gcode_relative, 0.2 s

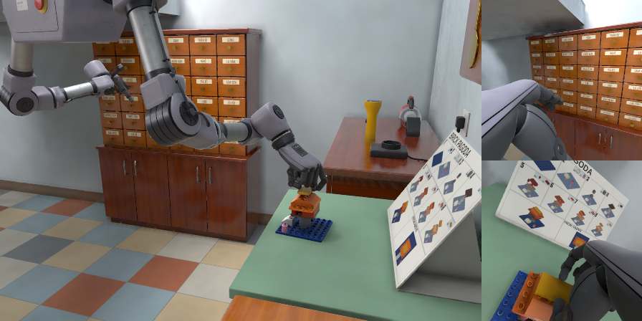R 319 -524 111, 2 -2 -100, 1 -100 2, 15, tips 15 25 108, 23 66 110, 5 44 64, -12 42 57, -28 39 52. L 512 436 294, 66 -9 -75, -46 -83 -30, 96, tips 15 12 123, 26 -105 124, 5 -106 125, -16 -106 122, -40 -102 103. Base. Camera -590 -962 496, 78 56 -29, 58 -81 -1

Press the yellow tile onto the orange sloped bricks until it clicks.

T1 G91 G1 X-1.3 Y-0.4 Z-5.2 A-0.6 B-2.2 C0.8 S0.4
